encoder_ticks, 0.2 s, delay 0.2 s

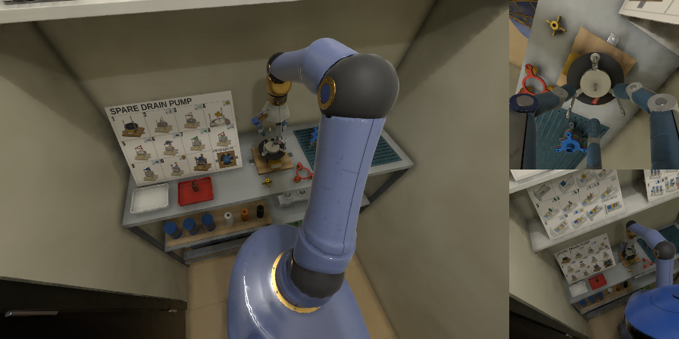R joints 18 24 19 95 -9 63 2, 524 -31 147, 0 0 -100, 100 2 0, 55, tips 0 -35 147, 31 18 147, -31 18 147. Torso joints 511. Base. Head -11 55. Camera 11 138 675, 57 -11 -81, -18 -98 0
2257,2316,2265,3132,1948,2762,2072,55,0,-35,147,31,18,147,-31,18,147,511,0,0,2048,1928,2669

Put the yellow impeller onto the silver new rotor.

2262,2191,2279,3258,1989,2757,2073,46,0,-32,146,26,15,146,-26,15,146,511,0,0,2048,1928,2669
